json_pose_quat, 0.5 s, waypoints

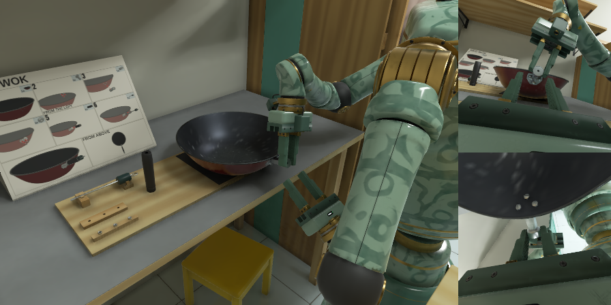R 311 161 103, -16 31 -94, -30 -92 -25, 23. L 275 181 68, 82 -22 52, -25 -97 -1, 44. Base. Camera 24 830 537, 49 -71 -50, -82 -57 1
{"right": {"position": [0.311, 0.161, 0.103], "rotation": [0.142, -0.975, 0.138, 0.101], "gripper": 0.023}, "left": {"position": [0.275, 0.181, 0.068], "rotation": [0.107, 0.483, -0.067, 0.866], "gripper": 0.044}, "base": [0.000, 0.000, 0.000]}

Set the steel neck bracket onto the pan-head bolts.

{"right": {"position": [0.310, 0.161, 0.101], "rotation": [0.142, -0.975, 0.138, 0.099], "gripper": 0.000}, "left": {"position": [0.273, 0.196, 0.065], "gripper": 0.017}, "base": [0.000, 0.000, -0.001]}
